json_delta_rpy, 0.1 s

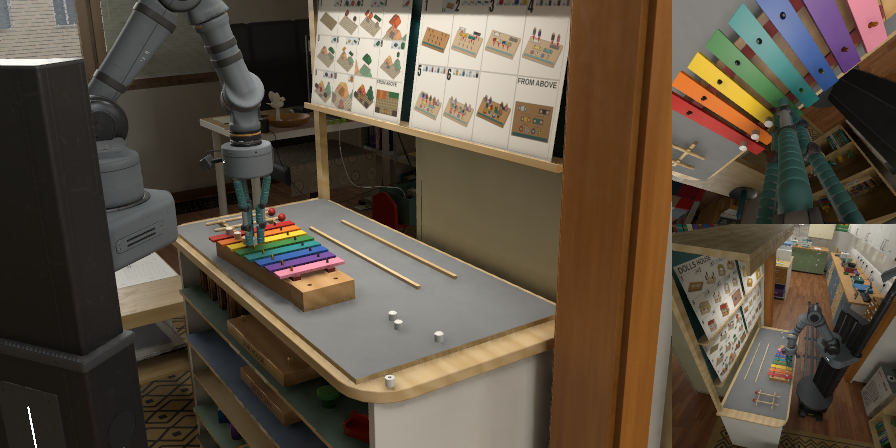R 402 -65 89, 0 0 -100, -57 -82 0, 13. Base. Camera -839 -883 586, 85 43 -31, 44 -90 -4

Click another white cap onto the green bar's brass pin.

{"arm": {"position": {"x": -0.1, "y": -0.1, "z": -2.4}, "grip": 0.06}}
